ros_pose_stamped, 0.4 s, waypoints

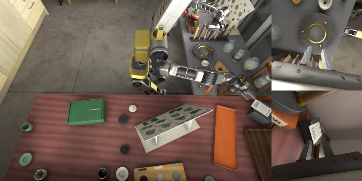R 700 -336 110, 76 -56 -34, 26 -22 94, 30. L 485 189 172, 0 0 -100, -100 0 0, 30. Base. Camera -47 -793 1014, -5 46 -89, 100 7 -3
right_pose: {position: {x: 0.6999, y: -0.3360, z: 0.1104}, orientation: {x: 0.735, y: 0.361, z: 0.266, w: 0.510}}
right_gripper: {position: 0.0303}
left_pose: {position: {x: 0.4854, y: 0.1894, z: 0.1721}, orientation: {x: -0.707, y: 0.708, z: 0.001, w: 0.002}}
left_gripper: {position: 0.0296}
base: {forward: 0.0000, left: 0.0000, turn_left: 0.000}

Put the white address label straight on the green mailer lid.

right_pose: {position: {x: 0.7076, y: -0.3400, z: 0.0930}, orientation: {x: 0.734, y: 0.361, z: 0.268, w: 0.509}}
left_pose: {position: {x: 0.4855, y: 0.1895, z: 0.1720}, orientation: {x: -0.707, y: 0.708, z: 0.001, w: 0.002}}
base: {forward: -0.0001, left: 0.0000, turn_left: 0.000}
